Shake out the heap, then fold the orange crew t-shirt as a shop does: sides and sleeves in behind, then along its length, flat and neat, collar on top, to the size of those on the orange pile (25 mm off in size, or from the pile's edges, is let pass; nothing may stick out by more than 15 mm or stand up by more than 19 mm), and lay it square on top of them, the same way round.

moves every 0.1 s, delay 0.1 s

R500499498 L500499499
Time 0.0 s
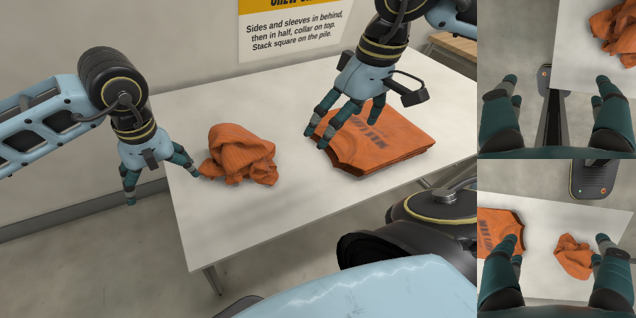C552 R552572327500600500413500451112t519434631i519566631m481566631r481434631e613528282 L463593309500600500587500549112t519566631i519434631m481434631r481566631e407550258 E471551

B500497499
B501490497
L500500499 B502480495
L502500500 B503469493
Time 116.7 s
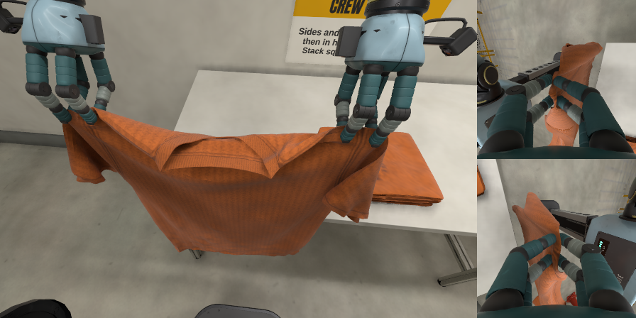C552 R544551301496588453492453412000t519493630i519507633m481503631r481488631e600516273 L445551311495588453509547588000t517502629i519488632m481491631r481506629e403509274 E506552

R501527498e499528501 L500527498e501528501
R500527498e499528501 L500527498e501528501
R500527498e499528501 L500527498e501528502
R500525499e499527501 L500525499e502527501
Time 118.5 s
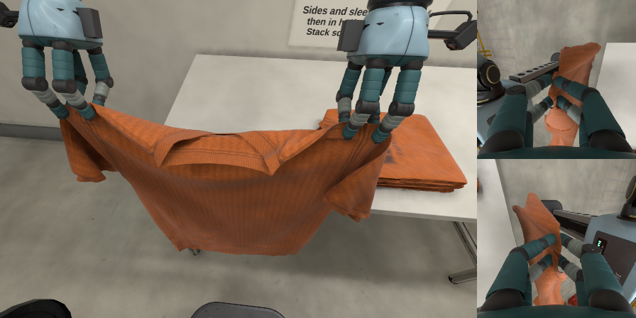C552 R544550301496588453492453412000t519493630i519507633m481503631r481488631e599515273 L445549311495588453509547588000t517502629i519488632m481491631r481506629e404508274 E506552

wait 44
R500504504502500500500 L499504504502500500500e499505504
R500508511505500499500 L497509510505500500500e496510506
R500516519508500499500 L495516518508500499500
R500521526510500499500 L494521525510500499500
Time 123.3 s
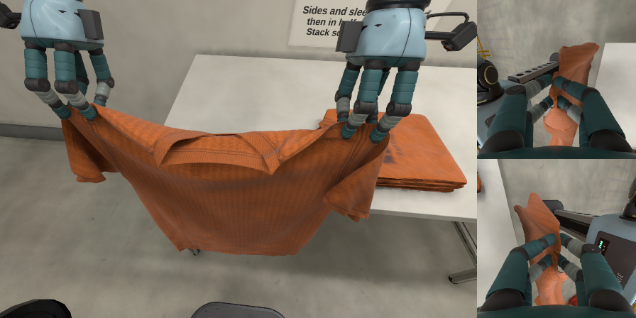C552 R544551303496589454492454411000t519493630i519507633m481503631r481488631e599515274 L444551312495589455509546589000t517502629i519488632m481491631r481506629e403509275 E506552

R500525529512500499500 L494524528512500498500
R500526530513500499500 L494527529513500498500
R501527529514500499500e498505505 L495528529514500498500
R501528528514500499500e498505504 L495528528514499499500e493516506
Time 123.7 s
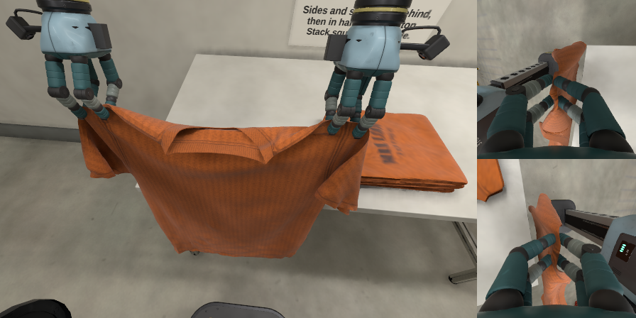C552 R544559312497594465491465407000t519493630i519507633m481502631r481488630e598517276 L442558321497594465509535593000t517502629i519488632m481491631r481506629e401513277 E506552

R501529527514500499500e499505504 L496529528514499499500e493516506
R501530527514500498500 L497530527514499499500e492518506
R501531527513500499500 L498531526513500499500e494518507
R501531526511500499500 L499531525511500499500e497518509
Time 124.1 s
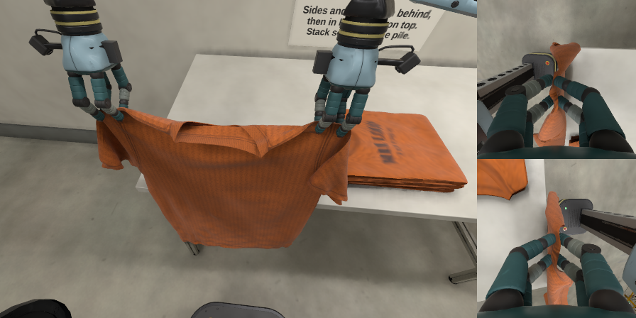C552 R544568322498598479491479403000t519493630i519507633m481502631r481488630e597519277 L441568332498598479509521597000t517502629i519488632m481491631r481506629e399518279 E506552

R501532525509500499500 L500531525509500499500e498520511
R501533525508500499500 L500532525508500499500e500519512
R502533525508500499500 L500533524508500499500
R502534524508500500500 L500534523507500499500
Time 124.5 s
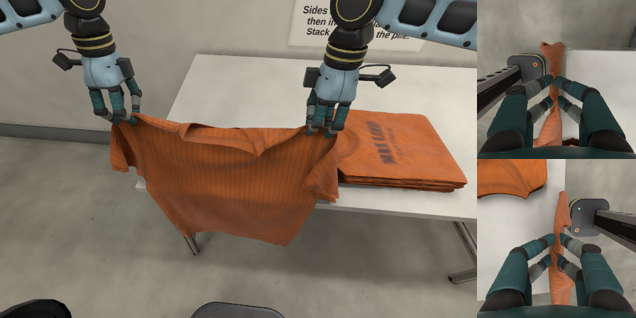C552 R544579331499599489491489401000t519493630i519507633m481502631r481488630e596522280 L440579341499599490509510599000t517502629i519488632m481491631r481506629e398524282 E506552

R502534523508500500500 L501534523507500500500
R502535522507500500500 L501534522507500500500
R502536522507500499500 L502535522508500500500
R502537521507500499500e492514509 L502536521508500499500
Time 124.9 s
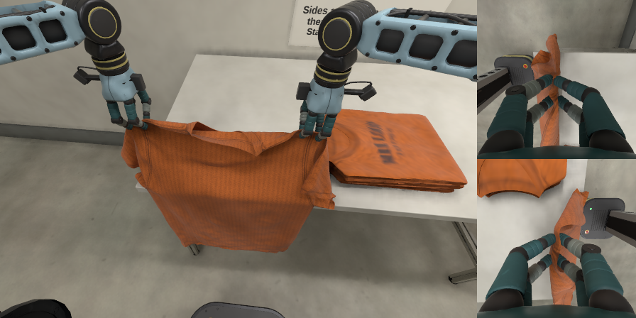C552 R544591339500600497491497400000t519493630i519507633m481502631r481488630e594527283 L440591349500600497509503600000t517502629i519488632m481491631r481506629e400529286 E506552

R502537520508500499500 L503537521507500499500
R502536519508501500500 L503537519507500499500
R502532516507500500500 L503531516506500499500
R502525512505500500500 L503525512505500500500
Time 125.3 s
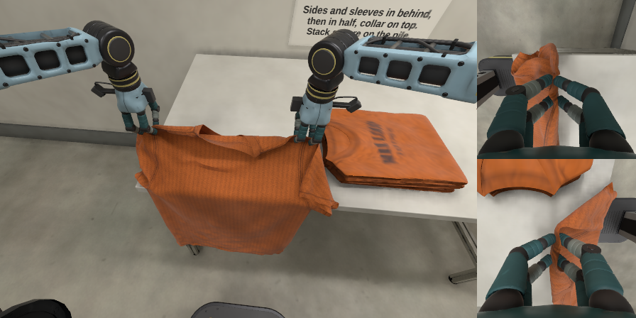C552 R545603347501600504491504400000t519493630i519507633m481502631r481488630e592532286 L441603356500600504509496600000t517502629i519488632m481491631r481506629e402533289 E506552

R502516507 L503515507504500500500
hold
hold
hold
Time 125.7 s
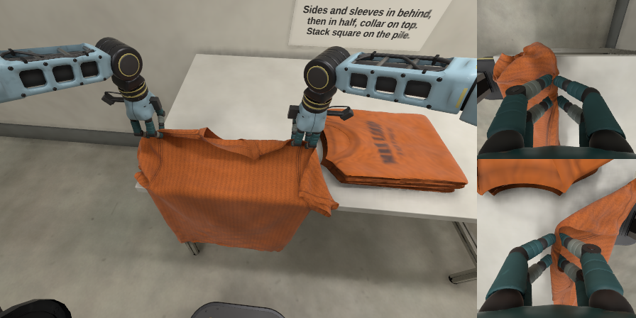C552 R545609350501600508491508401000t519492630i519507633m481502631r481488630e591536287 L442609360501600508509492599000t517502629i519488632m481491631r481506629e403536291 E506552

R500499499501500500500
L500499499
hold
hold
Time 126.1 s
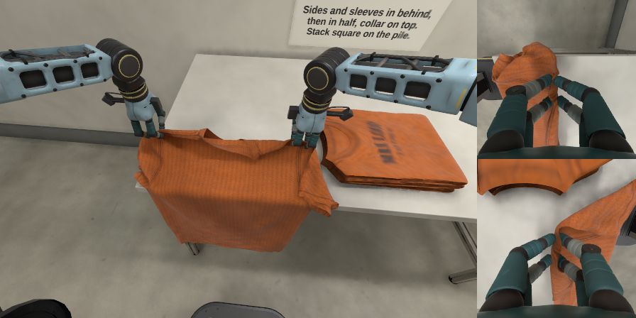C552 R545609350501600508491508401000t519492630i519507633m481502631r481488630e591536287 L442610360501600509509491599000t517502629i519488632m481491631r481506629e403536291 E506552

R501499501 L500499500
L500499501
hold
hold
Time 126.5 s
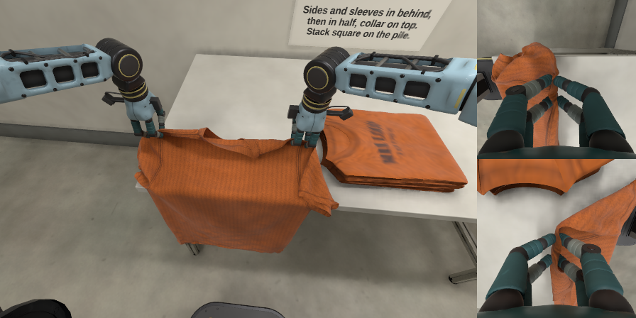C552 R545609351501600508491508401000t519492630i519507633m481502631r481488630e591536288 L441610360501600509509491599000t517502629i519488632m481491631r481506629e403536291 E506552

hold
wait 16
B503500500
B508500500
R500500500 B515500500
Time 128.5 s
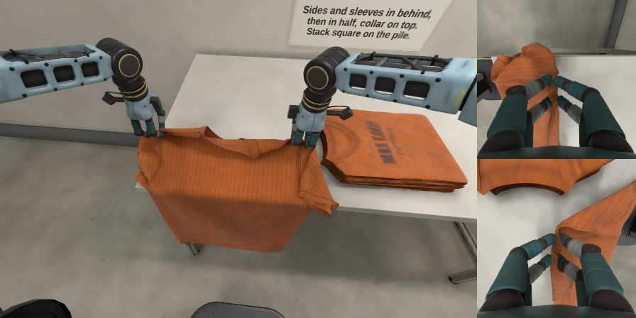C552 R545609351501600509491509401000t519492630i519507633m481502631r481488630e591536288 L441609360501600509509491599000t517502629i519488632m481491631r481506629e403536292 E506552

B522500500
B528500500
B534500501
B540500501
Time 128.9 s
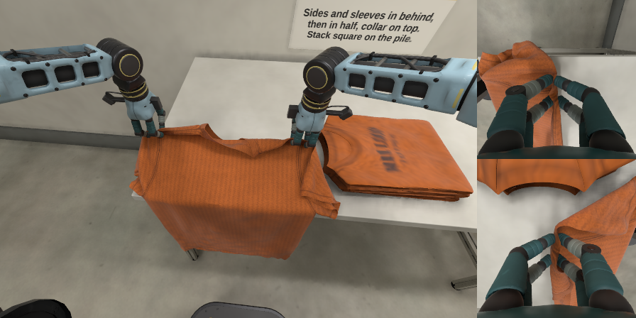C552 R545609351501600508491509401000t519492630i519507633m481502631r481488630e591536288 L441610361501600509509491599000t517502629i519488632m481491631r481506629e403537292 E506552

B545500500
B549500500
B552500500
B555500501
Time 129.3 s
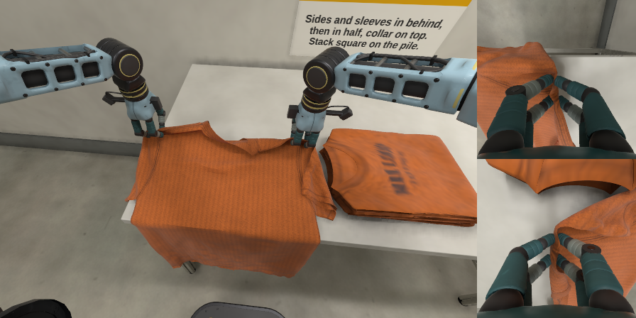C552 R545609351501600509491509401000t519492630i519507633m481502631r481488630e591536288 L442610361501600509509491599000t517502629i519488632m481491631r481506629e403536292 E506552

B556500501
B557500501
B557500500
B557500500
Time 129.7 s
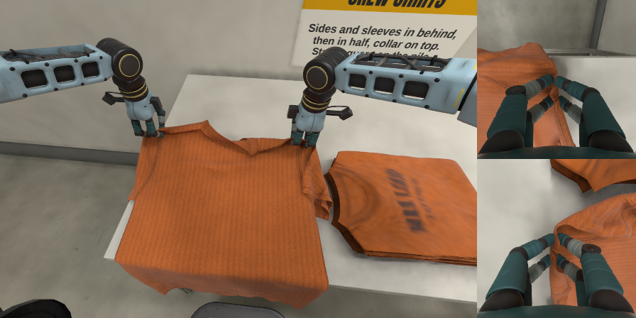C552 R545609351501600508491508401000t519492630i519507633m481502631r481488630e591536288 L442610360501600509509491599000t517502629i519488632m481491631r481506629e403536291 E506552

B555500501
B552500501
B548500500
B544500500
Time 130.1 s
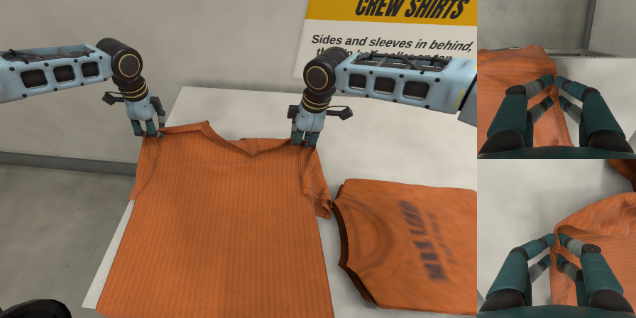C552 R545610351501600508491508401000t519492630i519507633m481502631r481488630e591536287 L441610360501600508509492599000t517502629i519488632m481491631r481506629e403536291 E506552

B539500501
B534500501
B528500500
B521500500
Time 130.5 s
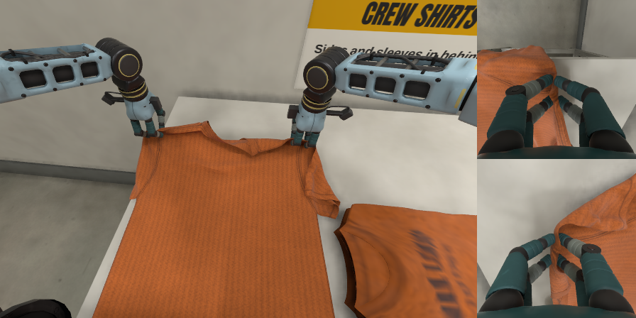C552 R545609350501600508491508401000t519492630i519507633m481502631r481488630e591536287 L441610360501600509509491599000t517502629i519488632m481491631r481506629e403536290 E506552

B514500500
B507500500
hold
hold
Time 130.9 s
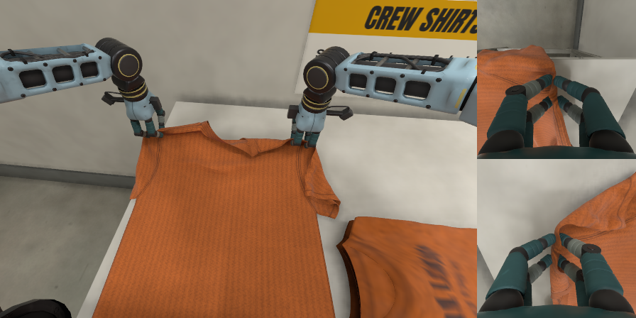C552 R545609350501600508491508401000t519492630i519507633m481502631r481488630e591535287 L441610360501600509509491599000t517502629i519488632m481491631r481506629e403536290 E506552

hold
hold
hold
hold
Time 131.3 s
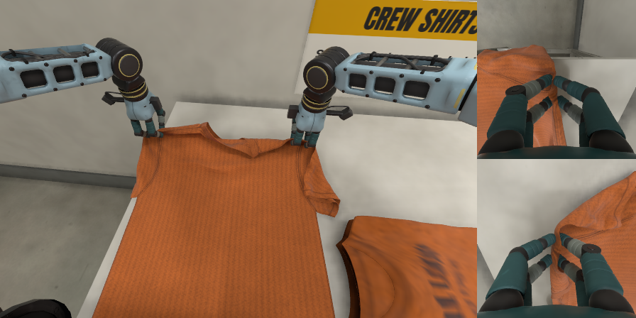C552 R545609351501600508491509401000t519492630i519507633m481502631r481488630e591536288 L441610360501600509509491599000t517502629i519488632m481491631r481506629e403536291 E506552

hold
hold
hold
hold
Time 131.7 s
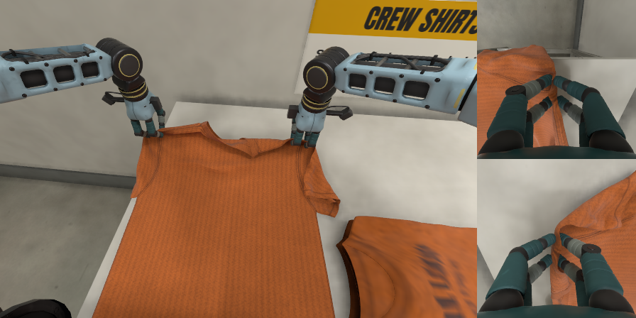C552 R545609351501600508491509401000t519492630i519507633m481502631r481488630e591536288 L441610360501600509509491599000t517502629i519488632m481491631r481506629e403536291 E506552

hold
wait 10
R501503501499500500500 L501502501499500500500
R502506503497500500500 L502506504497500500500
R503512506495500501500 L502511507495500501500
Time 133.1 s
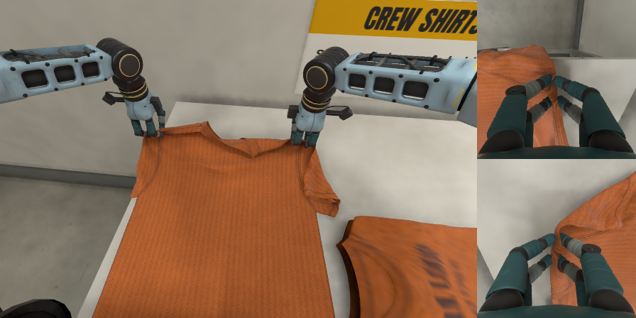C552 R545610351501600508491508401000t519492630i519507633m481502631r481488630e591536288 L441610361501600508509492599000t517502629i519488632m481491631r481506629e403536291 E506552

R504516509494501501500 L503515510493500501500
R504519511493501501500 L502518512493500501500
R504520512493501500500 L503519513492500501500
R503520512493500501500 L503520513493501501500
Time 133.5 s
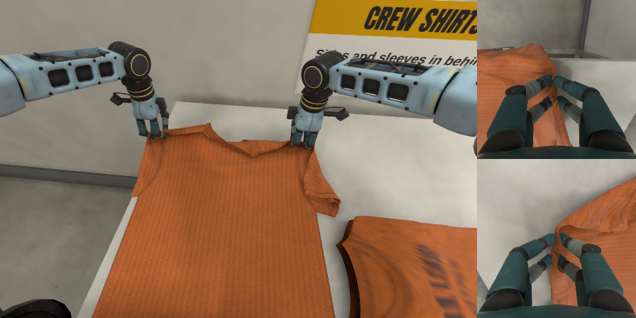C552 R546615354500600500490500400000t519493630i519507633m481502631r481488630e586541290 L442615364500600500509500600000t517502629i519488632m481491631r481506629e409540296 E506552

R504519511493500501500 L503519513493501501500
R503516509494500501500 L502516510494500501500
R503513506495500500500 L502512508495500501500
R501507503 L502507504
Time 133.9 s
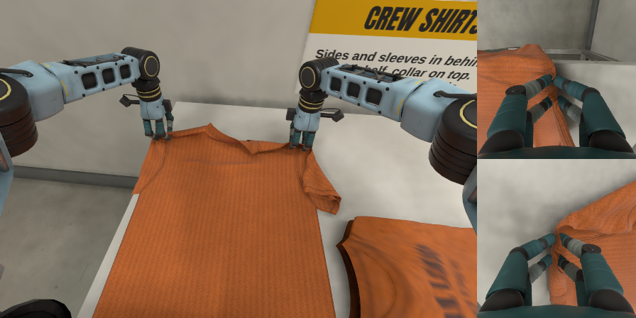C552 R547621358499600491490491401000t519493630i519507633m481502631r481488630e578548293 L443621368499600491510509599000t517502629i519488632m481491631r481506629e419546301 E506552

hold
R501500499
hold
hold
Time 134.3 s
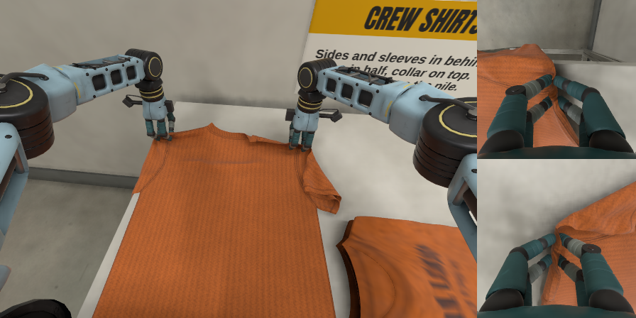C552 R547623359499599490490490401000t519493630i519507633m481502631r481488630e575551294 L443623369499599489510511599000t517502629i519488632m481491631r481506629e423549303 E506552

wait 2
B503500500
B512499500
B524499499
B532499499
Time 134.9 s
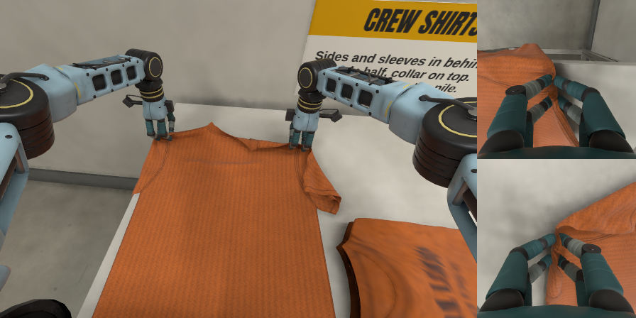C552 R547622360499600490490490401000t519493630i519507633m481502631r481488631e575551295 L443622370499600490510510599000t517502629i519488632m481491631r481506629e423549304 E506552

B532499499
B525499499
hold
hold
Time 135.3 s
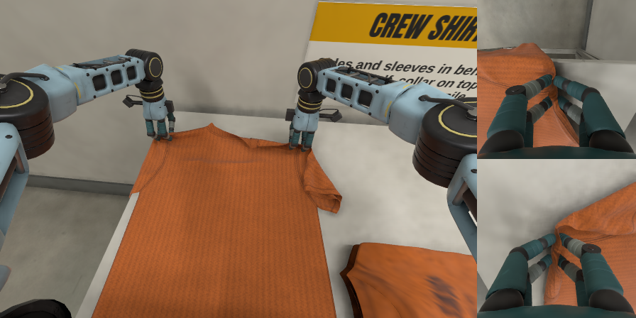C553 R547624358499599489490489401000t519493630i519507633m481502631r481488631e574551291 L443623368499599489510511599000t517502629i519488632m481491631r481506629e423548300 E506552

hold
hold
hold
hold
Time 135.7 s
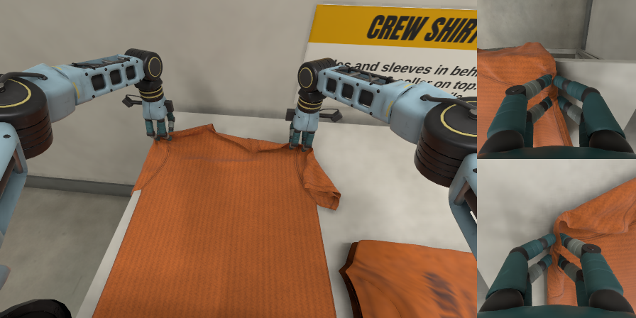C552 R547623359499599490490490401000t519493630i519507633m481502631r481488631e575551295 L443622370499599490510510599000t517502629i519488632m481491631r481506629e423548304 E506552

hold
hold
hold
hold
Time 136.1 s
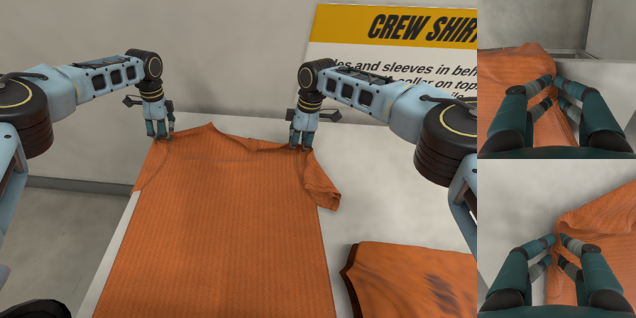C552 R547623359499599490490490401000t519493630i519507633m481502631r481488631e575551294 L443623369499599490510510599000t517502629i519488632m481491631r481506629e423548303 E506552

hold
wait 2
L500498498
hold
hold
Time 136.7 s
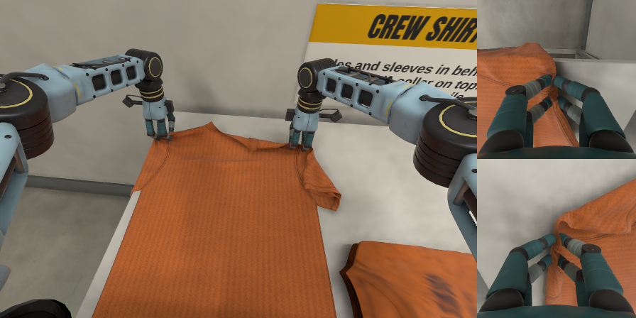C552 R547623359499599490490490401000t519493630i519507633m481502631r481488631e575551294 L443623369499599490510510599000t517502629i519488632m481491631r481506629e423548303 E506552

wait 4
R501500499501503500500 L500500499501499500500
R501500500501506500500 L501501500501498500500
R501501502502510499500 L501502502502496500500
R501502503503513499500 L501502503503495500500
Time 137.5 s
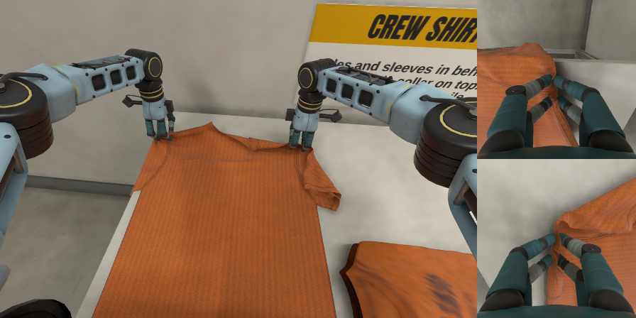C552 R547623359499600490488490401000t519493630i519507633m481502631r481488631e575551294 L443623370499600490509510599000t517502629i519488632m481491631r481506629e423549303 E506552

R501503504504516499500 L501503504504494500500
R502503504504517499500 L500503503504494500500
R502503504504517499500 L501503503504494500500
R502503505504517499500 L501503504504494500500
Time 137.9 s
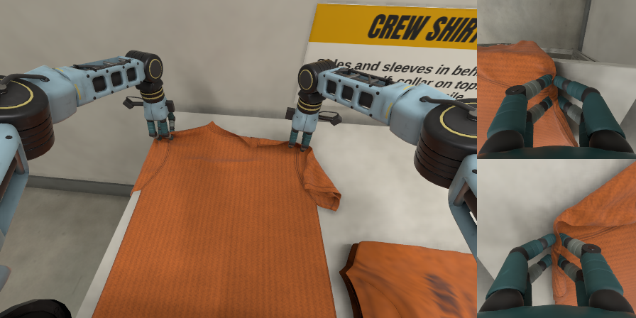C552 R547624361499600494472494404000t519493630i519507633m481502631r481488631e575551294 L443624371499600494503506600000t517502629i519488632m481491631r481506629e423549303 E506552

R501503505504517499500 L501503504504494500500
R501503505503517499500 L501503504504494500500
R501502503503514499500 L501503503503495500500
R501501502502511499500 L500502502503496500500
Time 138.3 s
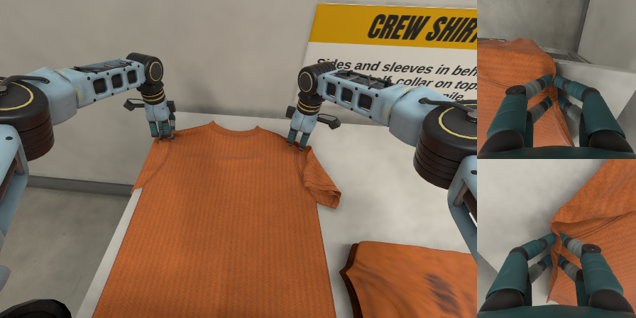C552 R547625363499600498454498411000t519493630i519507633m481502631r481488631e575552294 L443625373500600498496502600000t517502629i519488632m481491631r481506629e422550303 E506552

hold
R501500500501503500500
L500499499
hold
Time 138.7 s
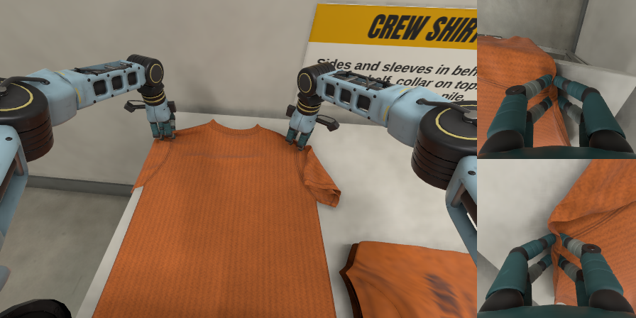C552 R548626364500600500445500416000t519492630i519507633m481502631r481488631e575552294 L443626374500600500493500600000t517502629i519488632m481491631r481506629e422550303 E506552

hold
hold
hold
R501499497
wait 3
